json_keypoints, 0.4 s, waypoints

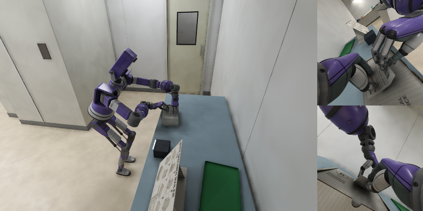R 545 -4 116, 76 8 -65, 65 3 76, 0, tips 15 41 124, 21 54 125, 4 55 125, -12 51 120. L 605 0 95, 1 -2 -100, -14 99 -3, 26, tips 15 -26 124, 21 -67 126, 4 -67 125, -13 -68 121. Base. Camera 738 -1290 995, -18 82 -54, 98 18 -4
{"right": {"points": [453.6, -13.2, 193.2, 538.1, -4.5, 107.9, 551.0, -3.8, 123.2], "thumb": [15.0, 40.8, 123.5], "index": [20.7, 53.9, 125.3], "middle": [4.5, 55.0, 124.7], "ring": [-12.0, 51.1, 120.4]}, "left": {"points": [603.9, 2.7, 215.2, 602.2, 22.7, 94.6, 608.6, -22.9, 95.8], "thumb": [14.9, -26.2, 124.4], "index": [21.0, -67.4, 125.6], "middle": [3.6, -67.0, 125.3], "ring": [-12.9, -68.2, 121.4]}, "base": [0.0, 0.0, 0.000]}

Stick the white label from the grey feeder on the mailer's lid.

{"right": {"points": [471.3, -12.5, 206.7, 535.8, -4.9, 103.5, 567.5, -3.2, 132.4], "thumb": [15.1, 25.1, 123.5], "index": [20.7, 66.1, 125.3], "middle": [4.5, 66.5, 124.7], "ring": [-12.0, 65.5, 121.3]}, "left": {"points": [604.2, 3.4, 205.8, 602.1, 22.6, 85.2, 608.5, -22.8, 86.6], "thumb": [15.2, -26.4, 124.4], "index": [21.3, -67.4, 125.1], "middle": [3.7, -66.4, 124.8]}}
